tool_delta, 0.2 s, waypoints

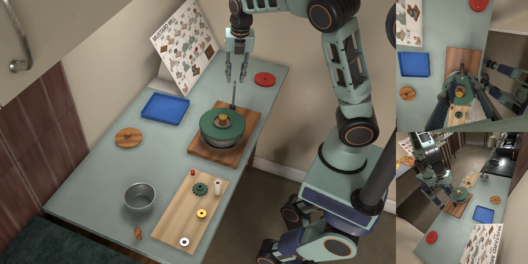R 138 824 1088, -1 100 1, 100 1 -3, 34. Base. Camera 1070, 0 72 70, 100 0 0

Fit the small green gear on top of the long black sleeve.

R474495484500499497506 B500500500
